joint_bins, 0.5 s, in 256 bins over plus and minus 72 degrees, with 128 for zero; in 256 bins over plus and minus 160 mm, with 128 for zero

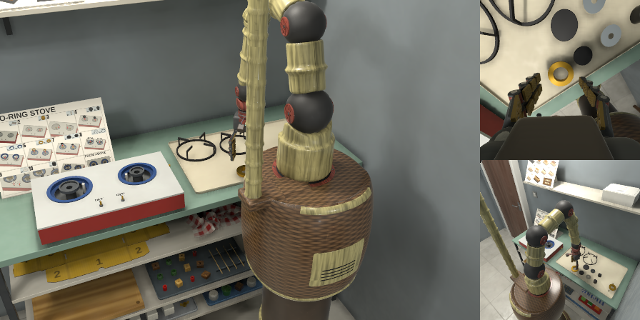R joints 2 17 49 100 1 14 32, 463 -12 85, 0 1 -100, -58 -81 0, 86. Torso joints 408. Base. Camera -942 639 1079, 76 -34 -55, -40 -92 1

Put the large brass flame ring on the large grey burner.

128 128 128 128 128 128 128 165 128 128 128 128
